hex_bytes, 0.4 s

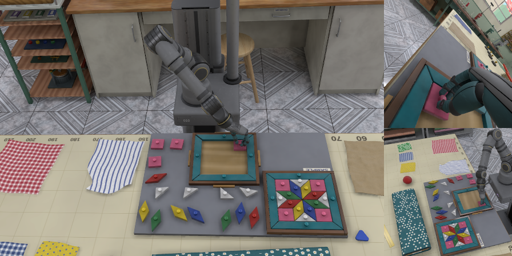R 107 1229 1131, 0 100 0, 94 0 -33, 8, tips 12 29 105, 20 49 105, 5 50 105. Base. Camera 1270, -5 71 70, 100 7 0

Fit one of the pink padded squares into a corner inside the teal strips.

8037FE806800800800DB07F179F81680883780B800827809800800800
